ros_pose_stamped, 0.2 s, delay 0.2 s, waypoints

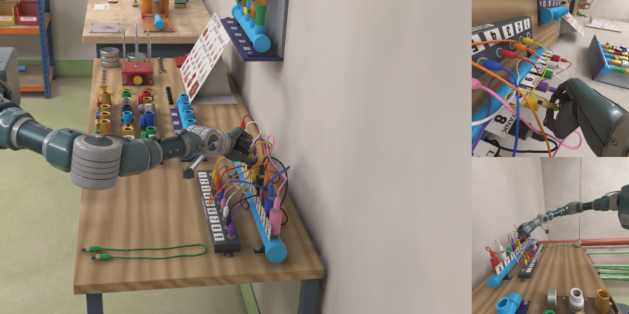R 727 -84 160, 86 0 -51, 1 100 1, 1, tips 17 35 106, 19 57 107, 7 45 62, -11 43 56, -22 42 51. Base. Camera 369 -1564 915, 18 88 -44, 98 -18 5
pose: {position: {x: 0.7274, y: -0.0842, z: 0.1597}, orientation: {x: 0.005, y: 0.868, z: 0.002, w: 0.497}}
gripper: {position: 0.0008}
thumb: {thumb_x: 0.0173, thumb_y: 0.0354, thumb_z: 0.1055}
index: {index_x: 0.0186, index_y: 0.0575, index_z: 0.1074}
middle: {middle_x: 0.0065, middle_y: 0.0449, middle_z: 0.0624}
ring: {ring_x: -0.0105, ring_y: 0.0429, ring_z: 0.0561}
little: {little_x: -0.0219, little_y: 0.0419, little_z: 0.0511}
base: {forward: 0.0000, left: 0.0000, turn_left: 0.000}

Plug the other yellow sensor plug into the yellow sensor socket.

pose: {position: {x: 0.7322, y: -0.0839, z: 0.1660}, orientation: {x: 0.005, y: 0.868, z: 0.001, w: 0.496}}
gripper: {position: 0.0000}
thumb: {thumb_x: 0.0217, thumb_y: 0.0608, thumb_z: 0.0876}
index: {index_x: 0.0245, index_y: 0.0324, index_z: 0.0870}
middle: {middle_x: 0.0066, middle_y: 0.0449, middle_z: 0.0628}
ring: {ring_x: -0.0107, ring_y: 0.0432, ring_z: 0.0560}
little: {little_x: -0.0212, little_y: 0.0411, little_z: 0.0512}
base: {forward: 0.0001, left: -0.0001, turn_left: 0.000}
